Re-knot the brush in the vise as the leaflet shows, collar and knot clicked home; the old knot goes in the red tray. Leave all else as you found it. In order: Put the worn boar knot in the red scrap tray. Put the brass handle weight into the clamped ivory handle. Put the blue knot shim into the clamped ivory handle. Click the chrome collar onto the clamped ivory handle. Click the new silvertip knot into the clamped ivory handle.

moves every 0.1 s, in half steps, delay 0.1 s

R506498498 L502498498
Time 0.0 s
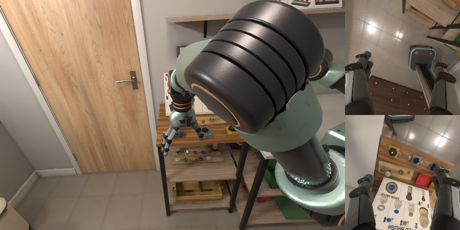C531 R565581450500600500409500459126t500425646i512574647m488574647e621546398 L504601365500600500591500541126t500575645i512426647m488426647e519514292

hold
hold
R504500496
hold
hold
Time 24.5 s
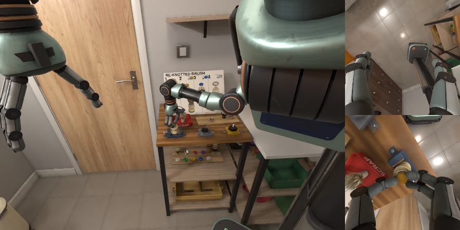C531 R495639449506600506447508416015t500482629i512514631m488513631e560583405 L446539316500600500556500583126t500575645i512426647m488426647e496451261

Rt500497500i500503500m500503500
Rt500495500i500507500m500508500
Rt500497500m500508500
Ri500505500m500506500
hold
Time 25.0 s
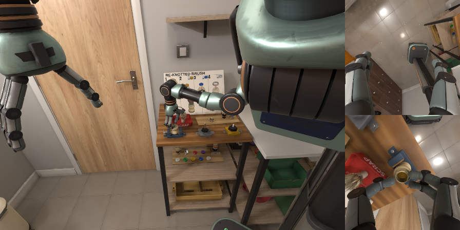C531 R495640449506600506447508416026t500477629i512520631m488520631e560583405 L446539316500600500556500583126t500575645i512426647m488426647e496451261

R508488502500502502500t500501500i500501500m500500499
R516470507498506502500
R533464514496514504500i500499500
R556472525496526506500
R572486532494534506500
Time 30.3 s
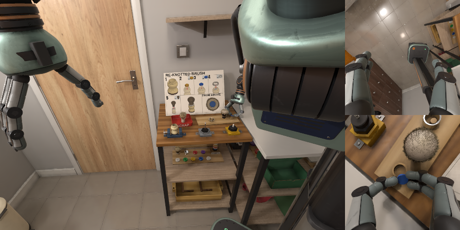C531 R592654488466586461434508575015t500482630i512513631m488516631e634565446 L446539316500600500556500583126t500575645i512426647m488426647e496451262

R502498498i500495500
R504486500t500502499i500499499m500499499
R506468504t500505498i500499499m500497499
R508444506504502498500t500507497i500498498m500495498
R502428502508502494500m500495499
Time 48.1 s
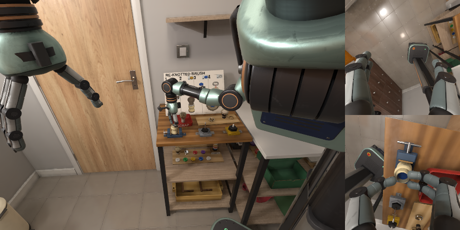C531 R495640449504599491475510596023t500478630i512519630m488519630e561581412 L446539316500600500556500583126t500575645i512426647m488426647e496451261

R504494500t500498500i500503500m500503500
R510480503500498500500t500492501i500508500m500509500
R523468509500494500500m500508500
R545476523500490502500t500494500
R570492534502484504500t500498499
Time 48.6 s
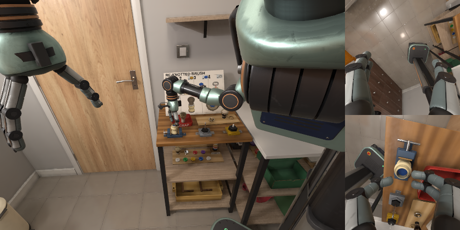C531 R497636450504600491473510596037t500472630i512526630m488526631e562582412 L446539316500600500556500583126t500575645i512426647m488426647e496451261

R587504543502480504500
R593510547502478504500
R595512549502478504500
R595514547504478502500
R591516545504478502500
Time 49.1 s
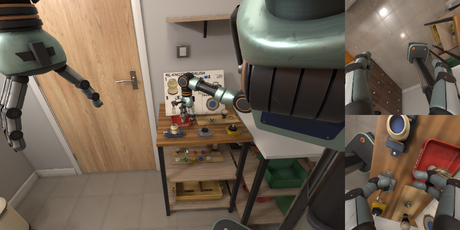C531 R518637461502600494457506590042t500470629i512529630m488529631e582588418 L446539316500600500556500583126t500575645i512426647m488426647e496451261

R591516547504478502500
R595518547502478502500
R593520547502480504500
R589522545504480504500
R585524541504480502500
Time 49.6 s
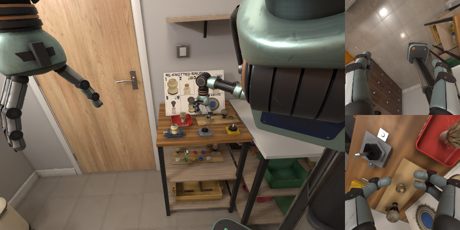C531 R542642473501600497440503580042t500470629i512529630m488529631e606586428 L446539316500600500556500583126t500575645i512426647m488426647e496451261

R564524530502484502500
R543522521502490500500
R523512511
R508504502
hold
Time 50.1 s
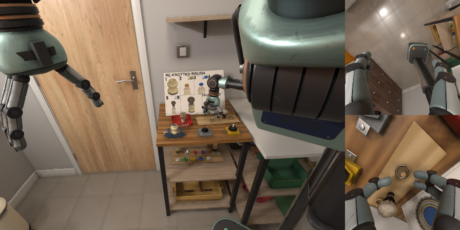C531 R557648480500600500431500572042t500470629i512529630m488529631e619582432 L446539316500600500556500583126t500575645i512426647m488426647e496451262

hold
hold
hold
R500498498
hold
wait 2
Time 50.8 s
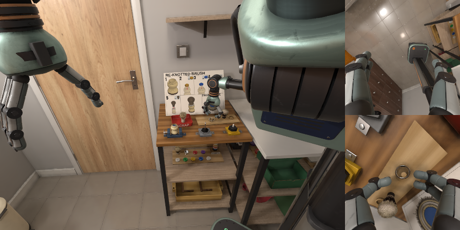C531 R556648480500600500431500572042t500470629i512529630m488529631e619582432 L446539316500600500556500583126t500575645i512426647m488426647e496451262

R502502498500486502500
R502510498500474502500
R502520498500476500500
R500528498500486500500
R500528498
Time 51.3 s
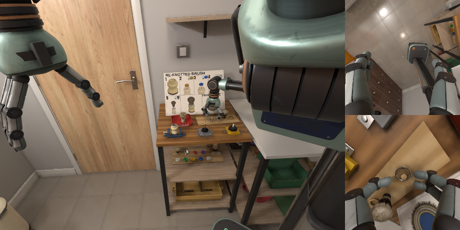C531 R556652480500600500421500561042t500470629i512529630m488529631e618583431 L446539316500600500556500583126t500575645i512426647m488426647e496451262

R502524500t500506500i500496500m500496500
R502514500t500507500i500495500m500495500
Rm500495500
R502500500i500495500m500495500
Rt500499500i500495500m500495500
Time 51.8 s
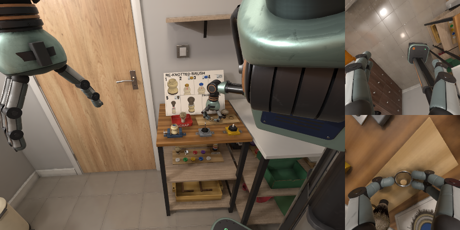C531 R556656480500600500421500561031t500476629i512524630m488525631e617584430 L446539316500600500556500583126t500575645i512426647m488426647e496451262

Rt500497500i500500501m500499500
Rt500504497i500496498m500495498
R502496498t500513493i500491495m500490495
R502486498t500518491i500486493m500486493
R498472496
R477462485t500519491i500484493m500484493
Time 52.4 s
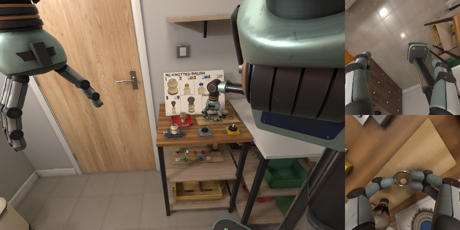C531 R556654480500600500421500561029t500476629i512522630m488522630e617584430 L446539316500600500556500583126t500575645i512426647m488426647e496451262

R450458473
R426460460t500519490
R411462453
R405466449
R405468449500498500500
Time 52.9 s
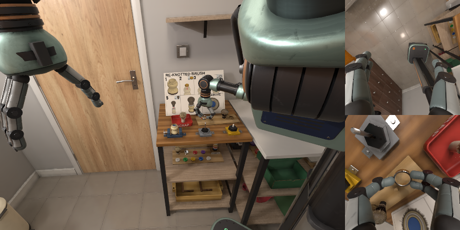C531 R537644470500600500421500561029t500476630i512522631m488522631e602588424 L446539316500600500556500583126t500575645i512426647m488426647e496451262

R407472449
R409472451
R407472449
R407474449
R403478448
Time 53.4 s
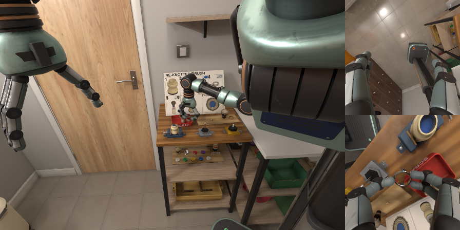C531 R512637457500600500420500560029t500476630i512522631m488522631e577589412 L446539316500600500556500583126t500575645i512426647m488426647e496451261

R411484453
R430496462500498500500
R452506475
R477506487
hold
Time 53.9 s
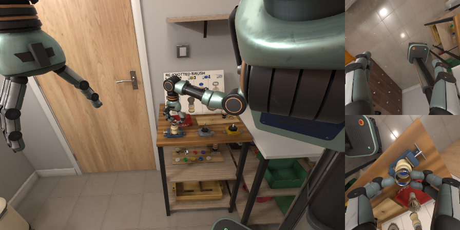C531 R495636448501600500420501559029t500476630i512522631m488522631e563584407 L446539316500600500556500583126t500575645i512426647m488426647e496451261

R504498500
hold
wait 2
R502498502
hold
hold
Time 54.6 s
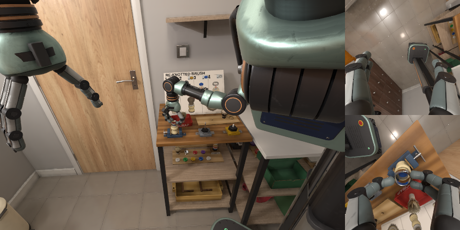C531 R495636448500600500420500559029t500476630i512522631m488522631e563584407 L446539316500600500556500583126t500575645i512426647m488426647e496451261

hold
R502508502498500494500
R504516502495500488500
R504518502
R502516502
